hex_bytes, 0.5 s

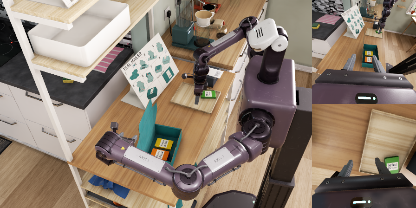R 176 1279 1350, -7 100 1, 15 0 99, 68. L -164 1027 863, 25 53 81, 96 -1 -29, 50. Base. Camera 1374, -3 70 72, 100 5 0

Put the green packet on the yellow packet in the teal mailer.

59CD5D81E81B80A6E760D8038018048008008008B6800800800
